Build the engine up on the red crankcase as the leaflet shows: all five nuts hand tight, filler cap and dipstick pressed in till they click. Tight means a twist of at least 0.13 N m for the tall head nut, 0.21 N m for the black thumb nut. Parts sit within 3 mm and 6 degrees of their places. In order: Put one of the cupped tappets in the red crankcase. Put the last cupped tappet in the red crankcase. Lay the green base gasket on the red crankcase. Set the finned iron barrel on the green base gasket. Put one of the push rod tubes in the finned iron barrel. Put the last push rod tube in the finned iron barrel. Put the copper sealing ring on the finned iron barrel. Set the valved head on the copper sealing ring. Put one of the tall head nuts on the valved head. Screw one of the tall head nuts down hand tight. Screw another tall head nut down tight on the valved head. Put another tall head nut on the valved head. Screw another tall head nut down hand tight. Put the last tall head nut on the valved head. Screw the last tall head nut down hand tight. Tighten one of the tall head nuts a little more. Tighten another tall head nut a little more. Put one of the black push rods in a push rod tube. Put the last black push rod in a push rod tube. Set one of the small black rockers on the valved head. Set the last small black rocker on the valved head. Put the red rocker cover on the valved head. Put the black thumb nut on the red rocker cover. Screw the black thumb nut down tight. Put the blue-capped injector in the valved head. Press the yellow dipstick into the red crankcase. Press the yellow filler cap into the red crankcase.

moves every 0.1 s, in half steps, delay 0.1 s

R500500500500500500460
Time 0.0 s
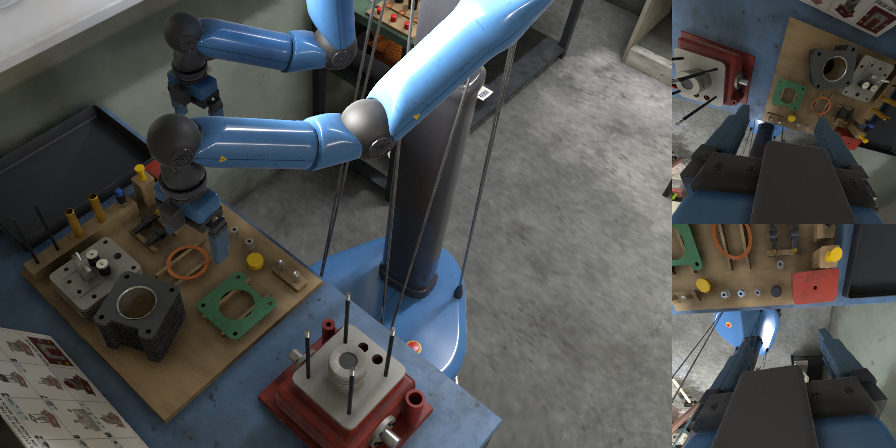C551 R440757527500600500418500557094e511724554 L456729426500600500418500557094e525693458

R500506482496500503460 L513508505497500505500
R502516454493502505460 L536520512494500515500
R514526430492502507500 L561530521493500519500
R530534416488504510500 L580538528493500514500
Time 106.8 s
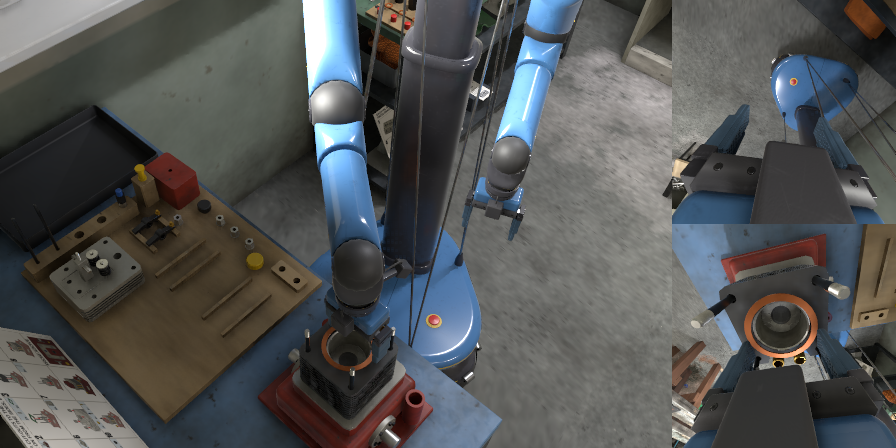C551 R523762401504600506427499568090e512700477 L599803496500600500406500535094e624719567

hold
hold
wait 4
R499502502
R499504502500498500500
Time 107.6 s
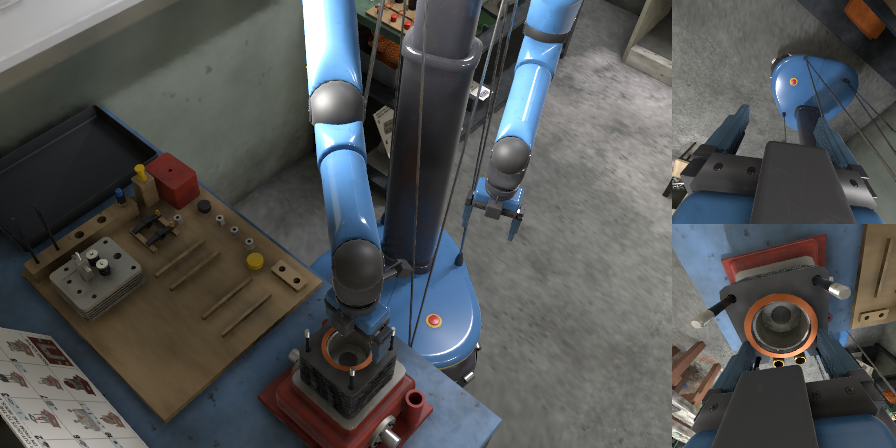C551 R523762401504600505427499568090e512700478 L599803495500600500406500535094e624719567

R499506502
R499506502
R499508502
R500508500
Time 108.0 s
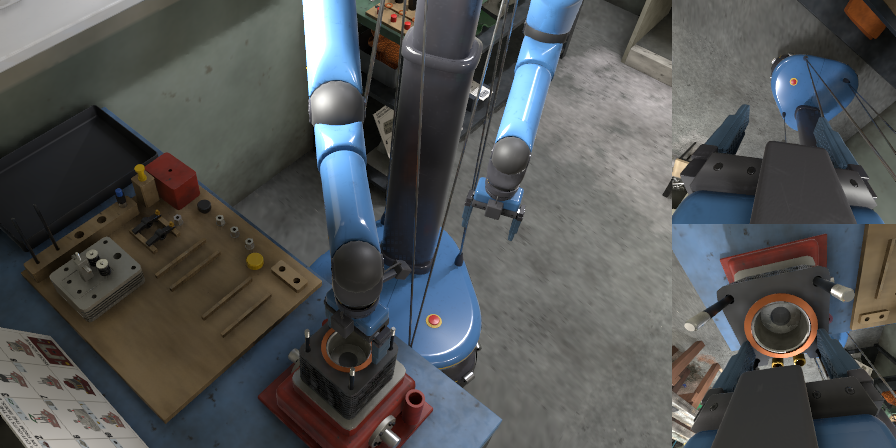C551 R523763401504600505426499567090e512700478 L599803495500600500406500535094e624719567

R500506500
hold
hold
R502502501502500501510
hold
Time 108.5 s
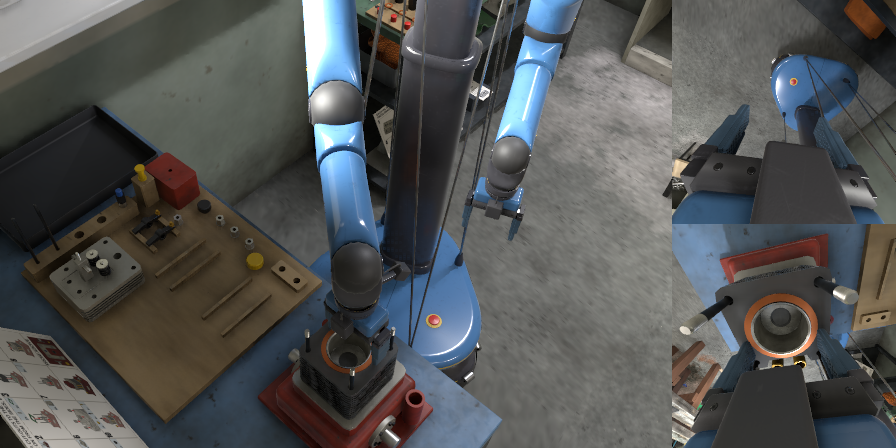C551 R523764401504600505426500567090e512700478 L599803496500600500406500535094e624719567

hold
hold
hold
hold
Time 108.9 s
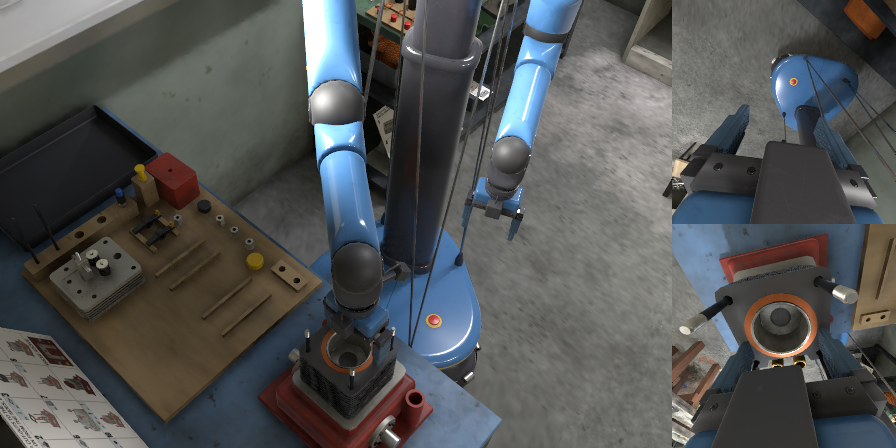C551 R523764401504600505426499568094e512700478 L599803496500600500406500535094e624719567

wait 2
R503486504
R504466505500500500500
R503444504
R499432502
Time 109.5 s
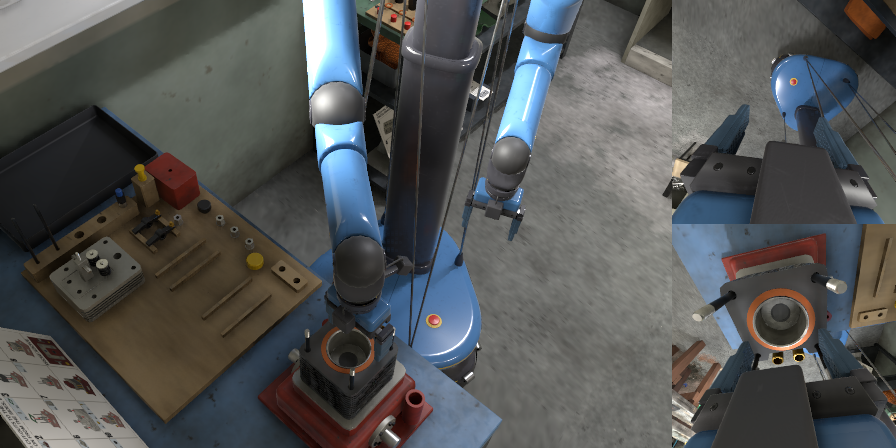C551 R523757402504600505426499568094e513702479 L599803495500600500406500535094e624719567

R495430502
R492438503500502500500
R495462502
hold
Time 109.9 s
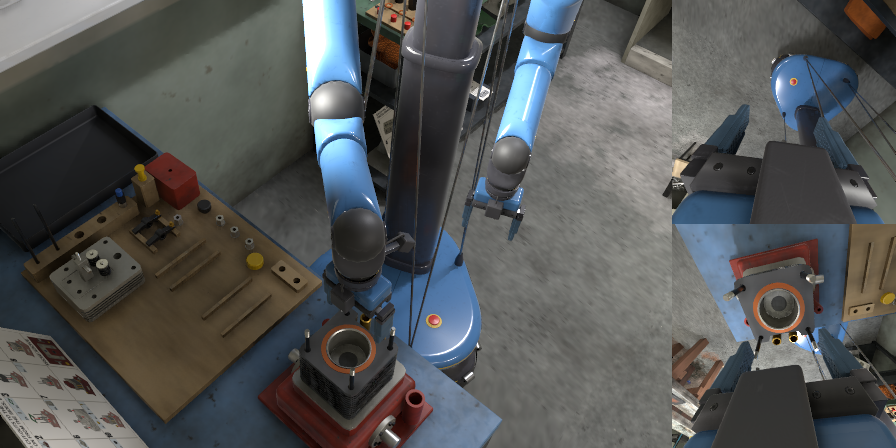C551 R522745402504600505427500568094e512701478 L599803496500600500406500535094e624719567

hold
R500500500502500501460
R500500500500500500460
R502500501500500500460
